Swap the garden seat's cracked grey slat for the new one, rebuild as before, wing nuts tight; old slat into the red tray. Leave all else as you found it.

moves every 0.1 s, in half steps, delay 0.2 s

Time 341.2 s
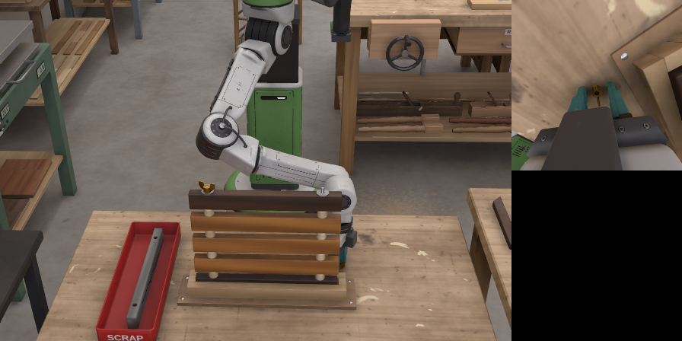C533 R549813611500600500455500411031e471724634

hold
hold
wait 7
R500482500e499484495
R500460500e493472492
R500430500e485460489
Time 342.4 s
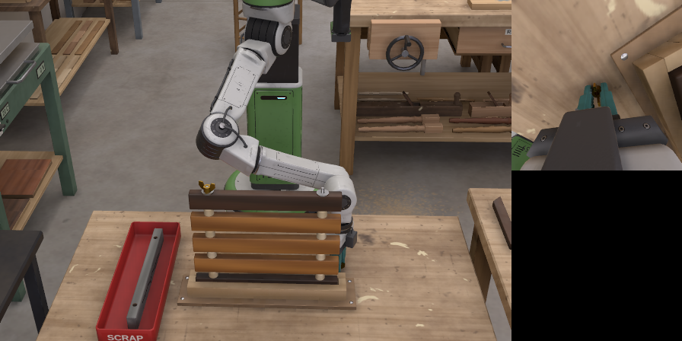C533 R549812611500600500455500411017e471723633

R499410502e482450487
R496394502500496500500e480438486
R492392502502492501500e478434490
R489390503502488501500e479434493
R487390502500486500500e477430496
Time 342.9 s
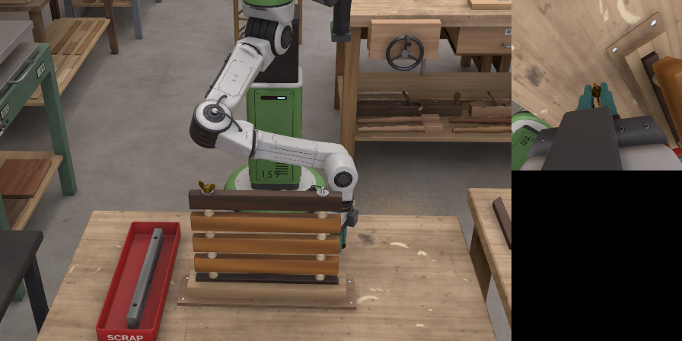C533 R548791611501600499457499410017e466708630

R485392503500486500500e478428499
R485392503502486501500e478426502
R486392504502486501500e482428503
R486392504500486500500
R485392503500486500500
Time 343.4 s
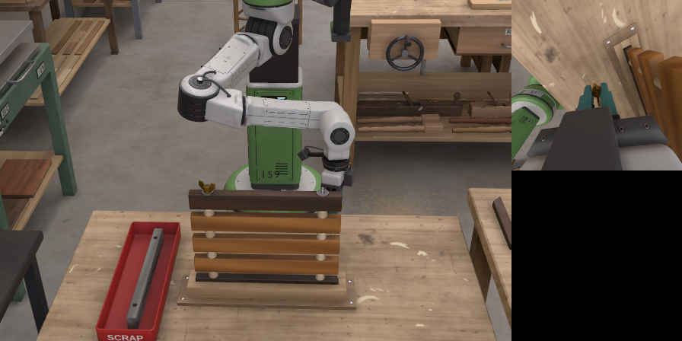C533 R544758612500600499470500405017e460689630

R484390500502486501500
R485394489502486501500e491434511
R483402474500486500500e493440512
R481422448500486500500e501460505
R481446425500486500500e507480499
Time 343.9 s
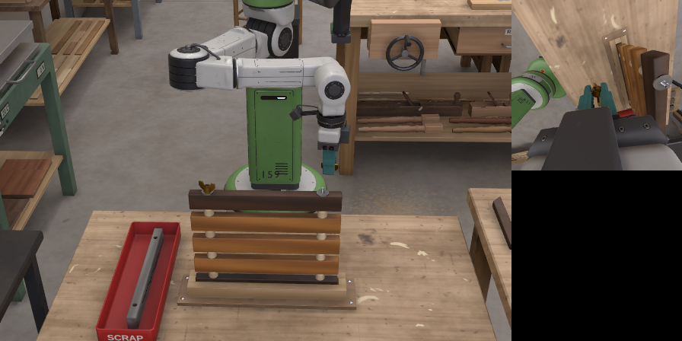C533 R540730610500600499483499401017e457672634

R483468409500488500500e517494491
R485486409500488500500e521504487
R489498427500490500500
R493502452497494501500
R497500477497498501500
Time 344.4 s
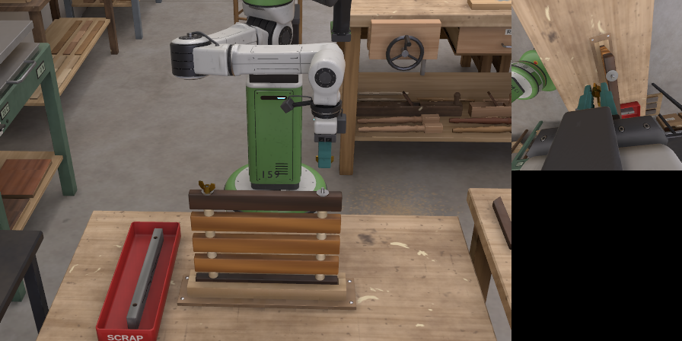C533 R535722588501600501494501400017e461670631

R499500493
hold
hold
R502512501
R502526501
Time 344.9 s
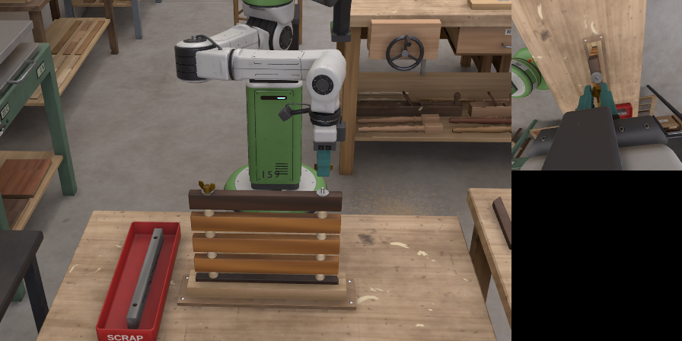C533 R535722585500600500495500400017e462671631

R500538500
R499542502
R499534502
R500522500e497506501
R500516500
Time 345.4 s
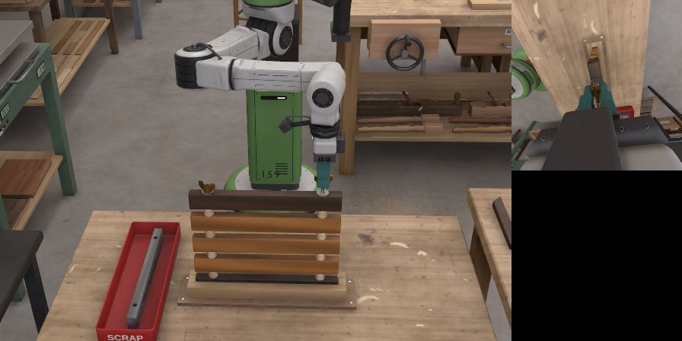C533 R535732585500600500495500400017e461677630

R500514500
hold
R502502501
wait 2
R502502501500544500500
R502502501500588500500e499492502
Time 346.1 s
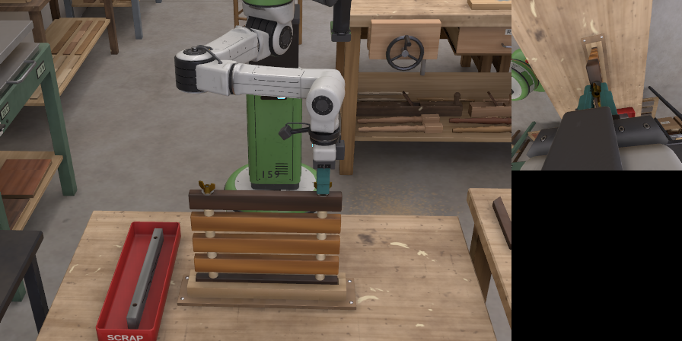C533 R535734585500600500495500400017e461677630

R502502501500604500500
R500502500500604500500e502486501
R500502500500606500500
R502502501500606500500
R502502501500606500500e502488501
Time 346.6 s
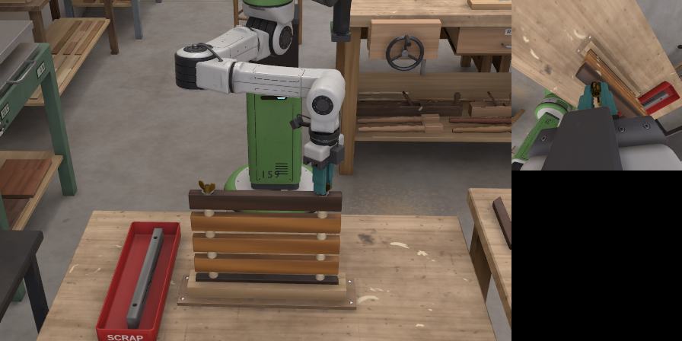C533 R535734585500600500419500441017e462675630

R502502501500606500500
R500502500500606500500e502486501
R500502500500606500500
R500502500500606500500e501484503
R502502501500606500500
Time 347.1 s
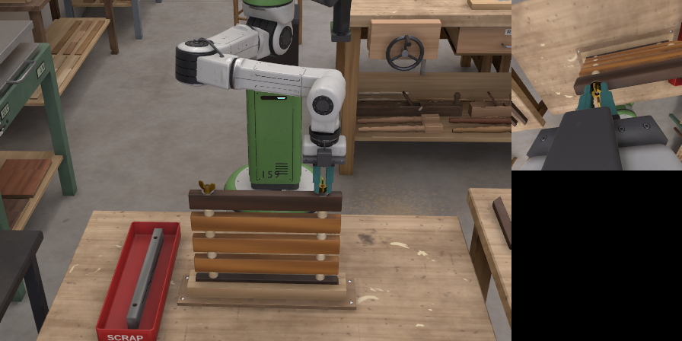C533 R535734585500600500403500526017e462671630

R502502501500606500500
R502502501500604500500e503484502
R500502500500604500500
R500502500500598500500
R499502502500562500500e502490501
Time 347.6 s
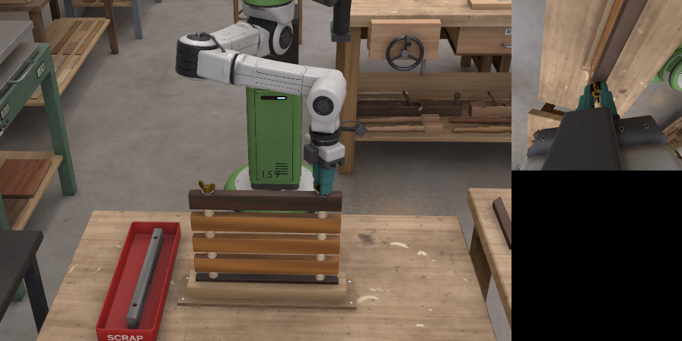C533 R535734585499600500468500595017e463667631

R501502503500522500500
R502502501500504500500
R500502500
R500502500500500500530
hold
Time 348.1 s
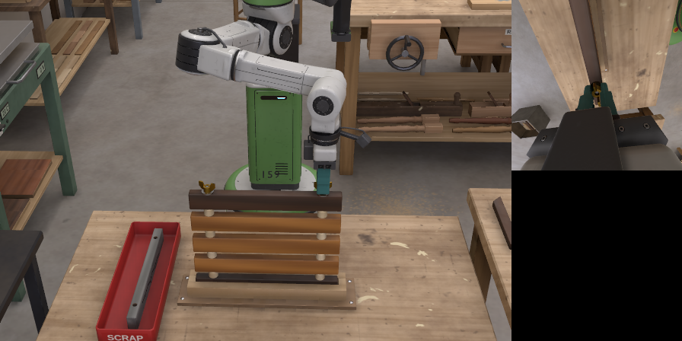C533 R535734585499600500505500600017e463666631

hold
hold
hold
hold
R499498502500492500500
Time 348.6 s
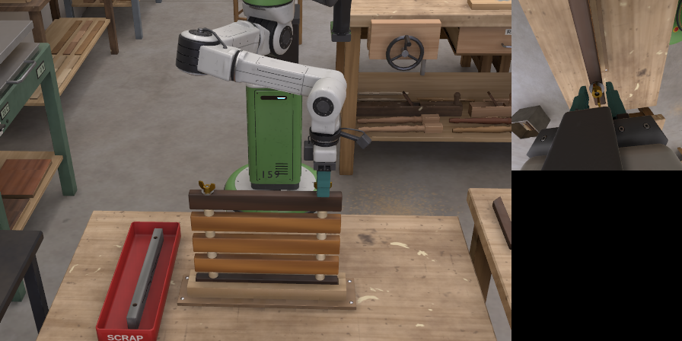C533 R535734585499600500505500600043e463666631

R499498502500456500500
R500500500500418500500e496512500
R502500501500400500500
R500498500500396500500e499514497
R500498500500394500500
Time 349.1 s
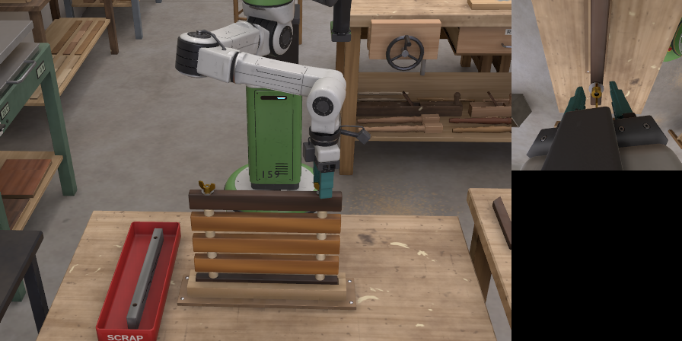C533 R535734585500600500455500589047e462669631

R500500500500394500500e496514500
R500500500500396500500
R500500500500396500500e498512499
R500500500500394500500
R500498500500394500500
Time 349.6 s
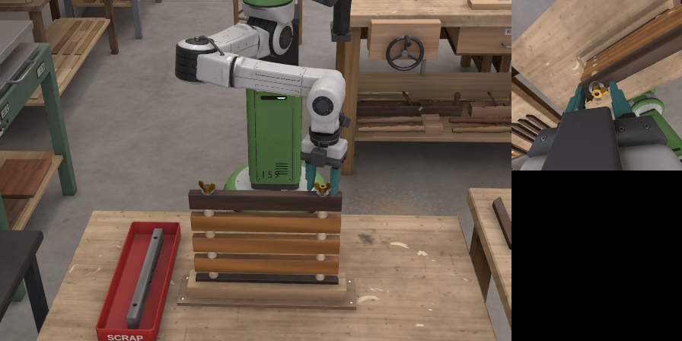C533 R535734585500600500401500512047e462672631

R500498500500396500500e501508498
R502500501500396500500
R502500501500396500500
R500500500500394500500e501508498
R500498500499394502500
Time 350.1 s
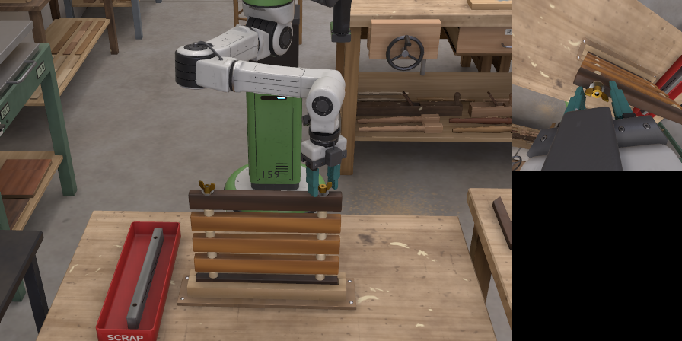C533 R535734585501600500428500431047e461676630

R499500502500396500500
R500500500500396500500e497508501
R500500500500396500500
R500498500500394500500
R499500502500394500500e497508501
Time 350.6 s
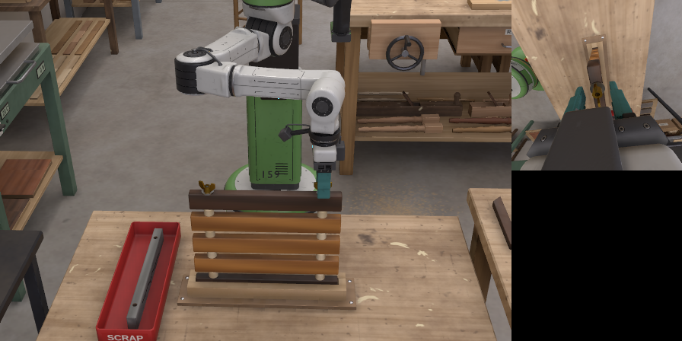C533 R535734585500600500517500402047e461678630

R499500502500396500500
R500500500500396500500e500504500
R500500500500396500500
R500498500498394499500e500504500
R502498501498394499500
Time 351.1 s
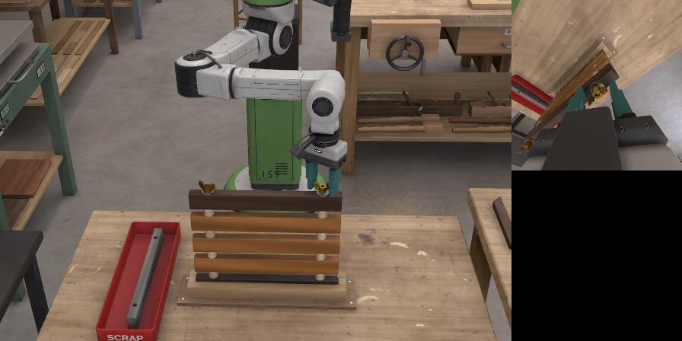C533 R535734585500600501592500460047e462681630

R500498500500396500500
R500500500500396500500e504504498
R500500500500394500500
R499498502500394500500
R500500500500402500500e500502500
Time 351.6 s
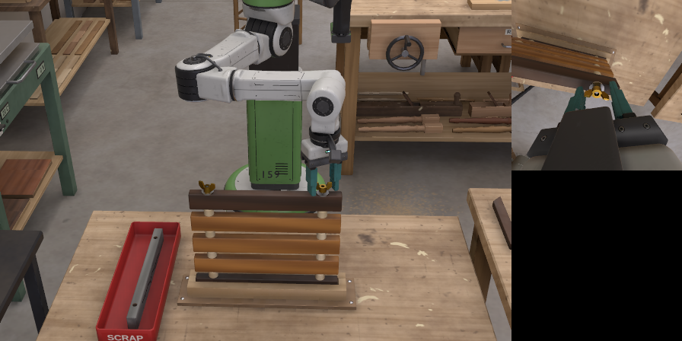C533 R535734585500600500584500554047e462683629

R500500500500440500500
R500498500500478500500
hold
R501500503500502500460
R499500502500502500460
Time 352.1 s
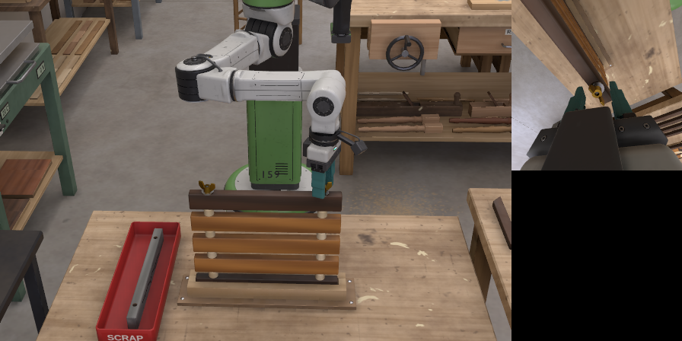C533 R535734585500600500541500591047e462683629

R500500500500500500460
hold
R500500500500500500460
R500498500500500500465
hold
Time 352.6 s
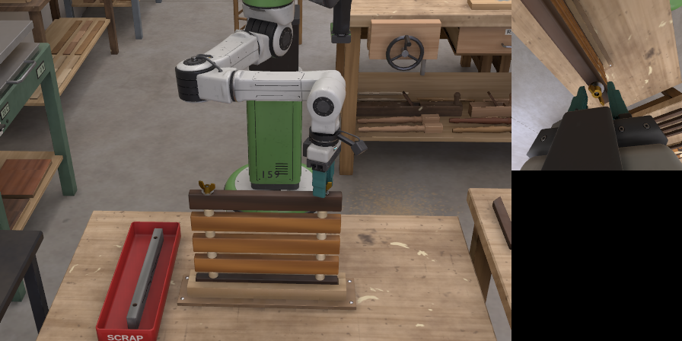C533 R535734585500600500542500591025e462683629

hold
R499500502500508500500
R499500502500544500500
R500500500500582500500
R500500500500600500500e500492500
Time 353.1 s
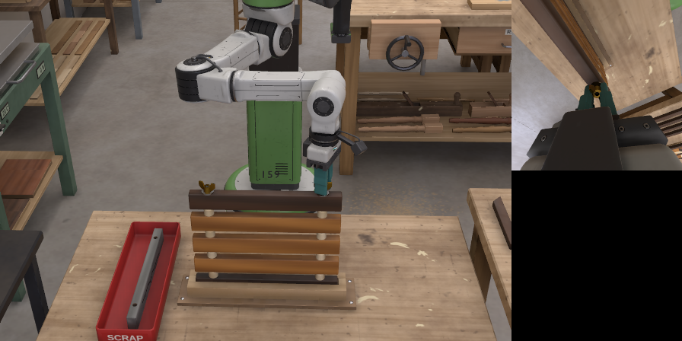C533 R535734585500600500554500584016e462683629

R502500501500604500500
R502500501500606500500e496492502
R502500501500606500500
R500500500500606500500e496492502
R500500500500604500500
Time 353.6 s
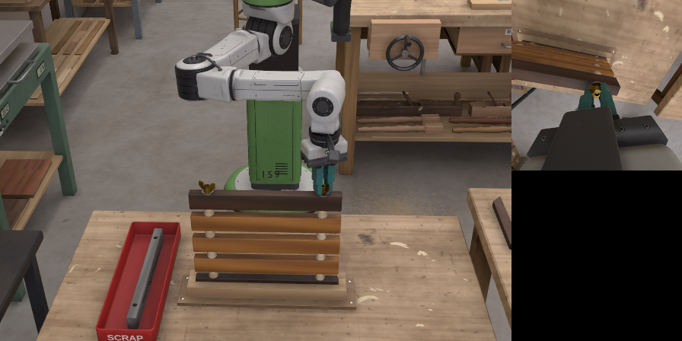C533 R535734585500600500600500504016e462682630

R502500501500604500500e503492499
R502500501500606500500
R502500501500606500500e499488502
R502500501500604500500
R502500501500604500500
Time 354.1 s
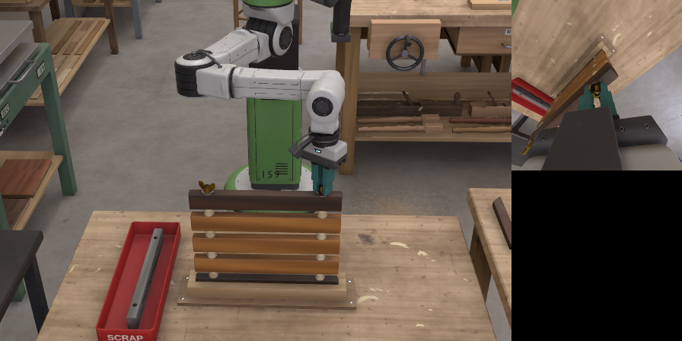C533 R535734585500600500566500425016e461679630

R502500501500606500500e499490502
R502500501500606500500
R502500501500604500500
R500500500500604500500e503490499
R502500501500606500500
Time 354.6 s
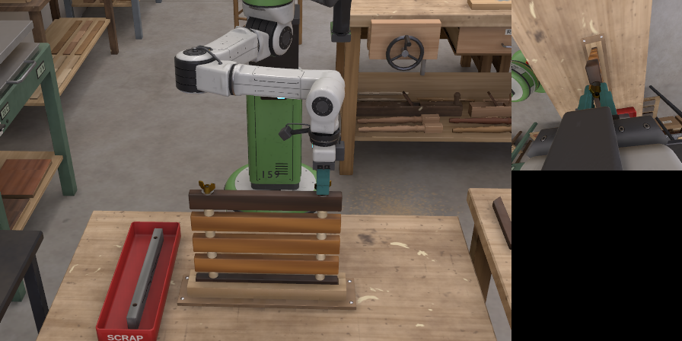C533 R535734585500600500465500406016e461677630

R502500501500606500500e502486501
R502500501500604500500
R500500500500604500500
R500500500500606500500e502486501
R500500500500606500500
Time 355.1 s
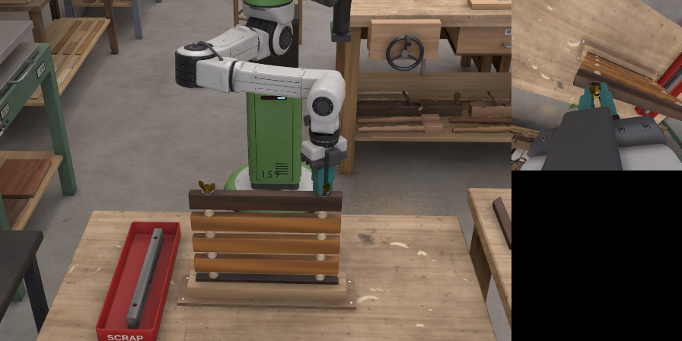C533 R535734585500600499405500467016e462675630

R502500501500604500500e501482503
R502500501500604500500
R500500500500606500500
R500500500500606500500e501486503
R500500500500606500500
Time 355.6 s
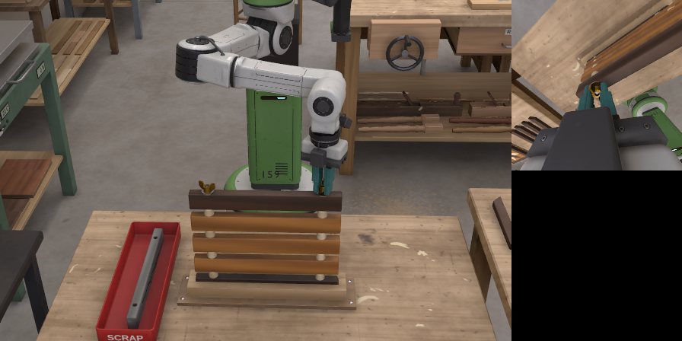C533 R535734585500600500427500568016e462671631

R500500500500604500500e503484502
R500500500500598500500
R499500502500562500500
R499500502500522500500
hold
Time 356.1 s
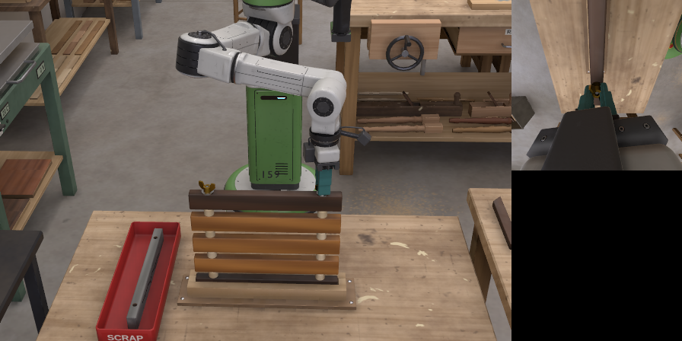C533 R535734585499600500501500600016e463667631

R500500500
R500500500500500500531
hold
hold
hold
hold
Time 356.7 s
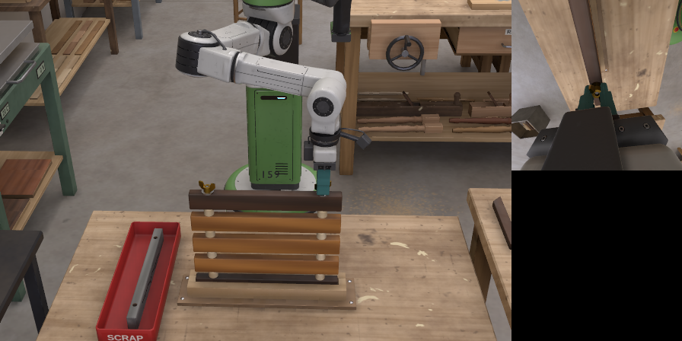C533 R535735585499600500505500600024e463667631

hold
R500498500500492500500
R500498500500456500500e497502501
R500498500500418500500
R500500500500400500500e496512500
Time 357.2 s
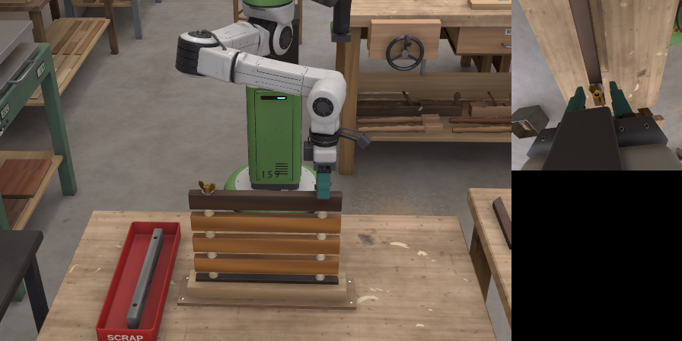C533 R535734585500600500491500600047e463668631

R500500500500396500500
R502500501500394500500
R502500501500394500500e499516497
R500498500500396500500
R499498502500396500500e498510499
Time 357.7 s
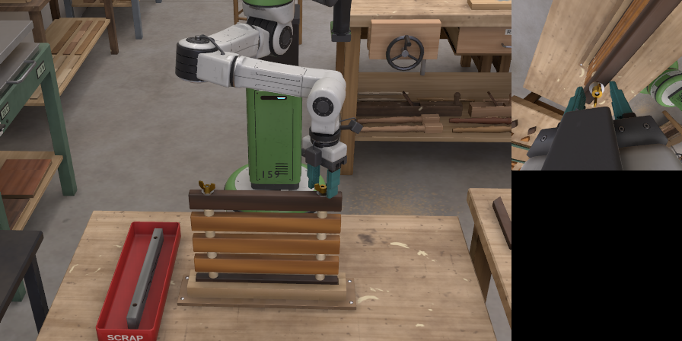C533 R535735585500600500413500549047e462672630

R499500502500396500500
R500500500500394500500e497508501
R500500500500394500500
R500498500500396500500
R500500500500396500500e501508498
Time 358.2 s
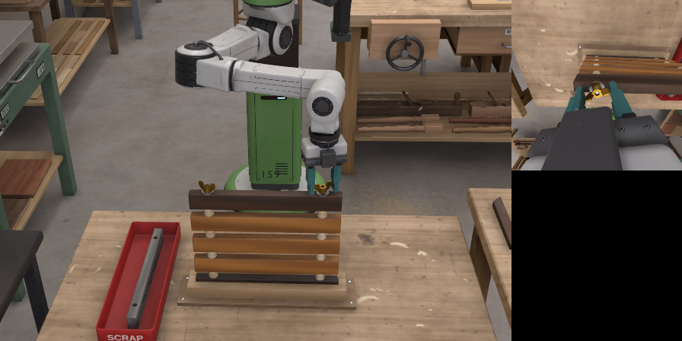C533 R535734585500600500411500455047e461675630

R500500500499396502500
R500498500499394502500
R500500500500394500500e497508501
R502500501500396500500
R499498502500396500500
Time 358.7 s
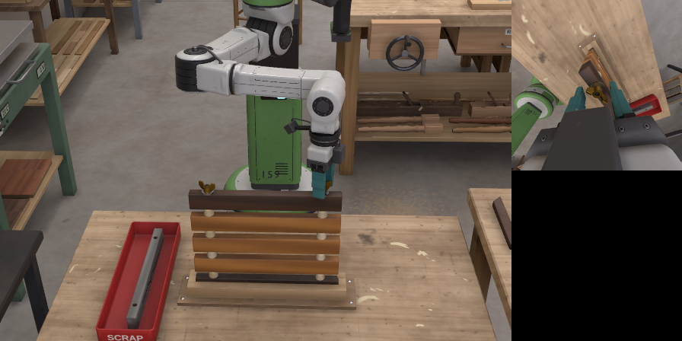C533 R535734585500600500479500402047e461678630

R499500502500394500500e497508501
R500500500500396500500
R502498501500396500500
R500500500500394500500e504506498
R500500500500394500500
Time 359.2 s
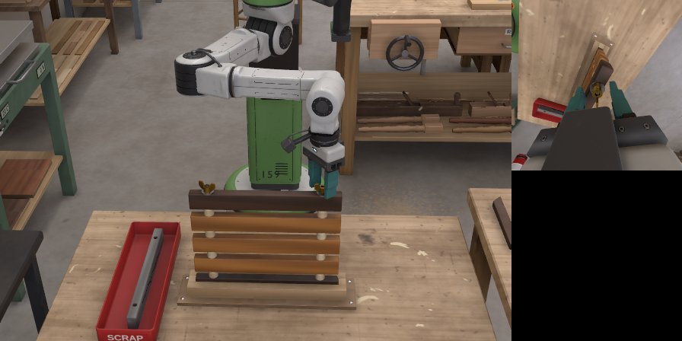C533 R535734585500600500576500435047e461681630

R500498500500396500500e500502500
R500498500500396500500
R500498500500396500500
R500500500500394500500e500504500
R499500502500394500500
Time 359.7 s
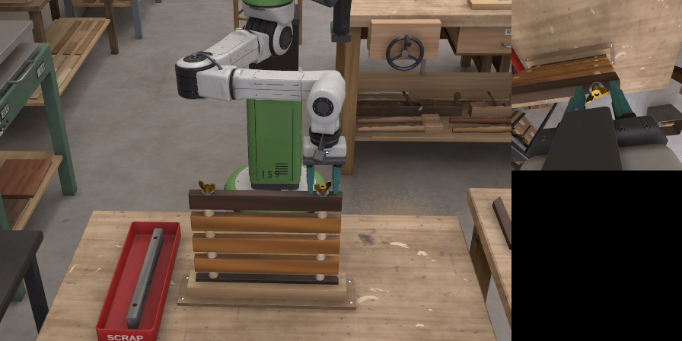C533 R535734585500600501598500518047e462682629

R499500502500396500500
R500500500500404500500e500502500
R500500500500438500500
hold
hold
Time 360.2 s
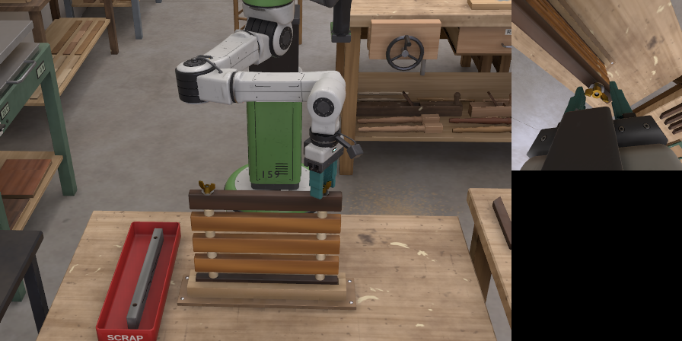C533 R535734585499600500546500589047e462683629

R500498500500500500460
R502498501500500500460
R502500501500500500460
hold
hold
R499498502500500500460
